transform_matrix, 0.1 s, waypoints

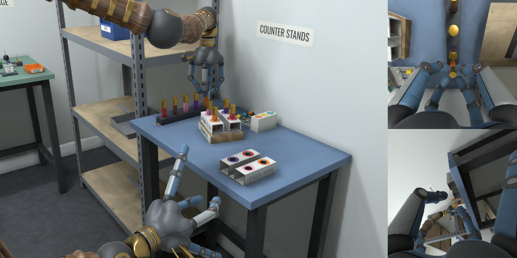R 602 60 818, 65 76 0, -70 60 -37, 40, tips 0 -30 179, 146 0 158, 0 30 179, -146 0 157. L 605 727 896, 0 0 -100, -99 12 0, 27, tips 0 23 179, 24 0 179, 0 -24 179, -25 0 179. Base. Camera 591 -729 1366, -2 91 -40, 100 3 0
right matrix: 0.287 -0.703 0.650 0.602 -0.240 0.604 0.760 0.060 -0.927 -0.374 0.005 0.818; gripper: 0.040; thumb: 0.000 -0.030 0.179; index: 0.146 0.000 0.158; middle: 0.000 0.030 0.179; ring: -0.146 0.000 0.157
left matrix: -0.121 -0.993 -0.002 0.605 -0.993 0.121 -0.004 0.727 0.004 0.001 -1.000 0.896; gripper: 0.027; thumb: 0.000 0.023 0.179; index: 0.024 0.000 0.179; middle: 0.000 -0.024 0.179; ring: -0.025 0.000 0.179
base: 0.000 0.000 0.000

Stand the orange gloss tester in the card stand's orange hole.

right matrix: 0.280 -0.707 0.649 0.602 -0.240 0.603 0.761 0.059 -0.930 -0.369 -0.001 0.819; thumb: 0.000 -0.029 0.179; index: 0.145 0.000 0.158; middle: 0.000 0.029 0.178; ring: -0.146 0.000 0.158
left matrix: -0.126 -0.992 0.003 0.604 -0.992 0.126 0.000 0.728 -0.001 -0.003 -1.000 0.888; gripper: 0.021; thumb: 0.000 0.020 0.179; index: 0.019 0.000 0.179; middle: 0.000 -0.020 0.179; ring: -0.022 0.000 0.180
